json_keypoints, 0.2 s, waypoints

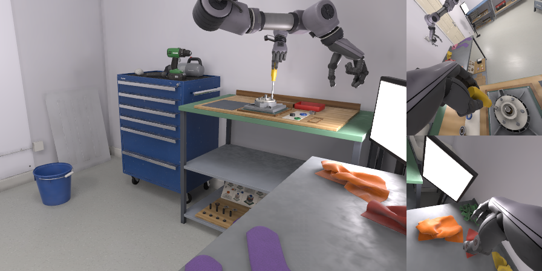R 380 -400 1120, 0 0 -100, 98 -18 0, 53, tips 15 13 124, 24 81 125, 5 81 126, -11 40 66, -27 38 59. L 452 385 1106, -4 1 -100, 35 94 0, 21, tips 15 -25 124, 22 -61 126, 5 -62 125, -12 -43 55, -28 -40 51. Base. Camera -215 -1330 1243, 15 95 -29, 99 -16 1
{"right": {"points": [379.8, -400.2, 1240.3, 343.9, -393.9, 1120.3, 415.4, -406.6, 1120.2], "thumb": [14.8, 13.2, 124.3], "index": [23.6, 80.7, 125.3], "middle": [5.0, 80.9, 125.7], "ring": [-11.3, 39.7, 66.0], "little": [-27.1, 37.8, 59.1]}, "left": {"points": [456.6, 383.4, 1226.2, 458.9, 403.8, 1106.2, 444.3, 365.4, 1106.4], "thumb": [14.9, -25.3, 124.1], "index": [21.7, -61.2, 125.6], "middle": [5.0, -61.6, 124.5], "ring": [-11.8, -42.7, 55.2], "little": [-27.7, -40.0, 50.9]}, "base": [0.0, 0.0, 0.000]}

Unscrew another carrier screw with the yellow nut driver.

{"right": {"points": [379.7, -401.5, 1240.2, 343.6, -394.8, 1120.2, 415.5, -407.6, 1120.1], "thumb": [15.4, 12.5, 124.1], "index": [23.8, 81.2, 125.3], "middle": [5.0, 80.7, 125.7], "ring": [-11.4, 39.7, 66.1], "little": [-27.1, 37.8, 59.2]}, "left": {"points": [459.2, 382.5, 1226.2, 458.4, 396.1, 1106.3, 449.2, 371.7, 1106.4], "thumb": [20.5, -64.2, 107.1], "index": [19.7, -41.5, 116.9], "middle": [5.0, -40.9, 112.8], "ring": [-11.6, -42.5, 55.5], "little": [-27.4, -39.5, 51.1]}, "base": [0.2, 0.3, 0.000]}
